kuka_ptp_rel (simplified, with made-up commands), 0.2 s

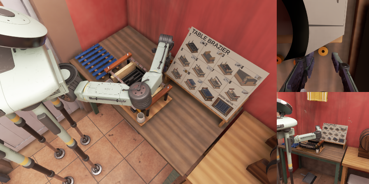R joints 47 100 -90 94 100 -90 121, 766 1 59, 0 0 -100, -97 -26 0, 42. Torso joints 619. Base. Camera 281 -622 1022, 25 48 -84, 89 -46 0

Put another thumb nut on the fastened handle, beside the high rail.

PTP_REL {A1 0.13, A2 -1.38, A3 -1.02, A4 0.51, A5 -1.44, A6 1.00, A7 0.23}
